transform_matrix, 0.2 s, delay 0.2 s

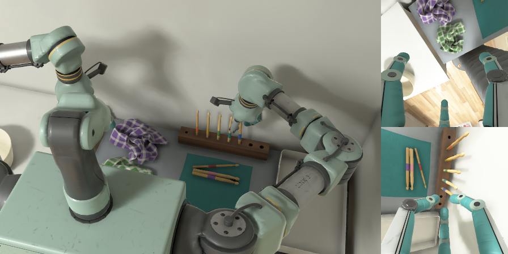R 604 -176 180, 27 13 -95, 90 -38 21, 24, tips 0 -20 147, 18 10 147, -17 10 146. L 397 218 317, 0 0 -100, 0 -100 0, 142, tips 0 82 147, 71 -41 147, -71 -41 147. Camera -302 -239 1205, 63 15 -76, 24 -97 0
right matrix: 0.331 0.904 0.272 0.604 0.918 -0.375 0.130 -0.176 0.220 0.207 -0.953 0.180; gripper: 0.024; thumb: 0.000 -0.020 0.147; index: 0.018 0.010 0.147; middle: -0.017 0.010 0.146
left matrix: 1.000 0.001 -0.002 0.397 0.001 -1.000 -0.001 0.218 -0.002 0.001 -1.000 0.317; gripper: 0.142; thumb: 0.000 0.082 0.147; index: 0.071 -0.041 0.147; middle: -0.071 -0.041 0.147

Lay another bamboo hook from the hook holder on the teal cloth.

right matrix: 0.127 0.906 0.403 0.628 0.986 -0.158 0.044 -0.174 0.103 0.392 -0.914 0.183; index: 0.017 0.011 0.147; middle: -0.017 0.009 0.146
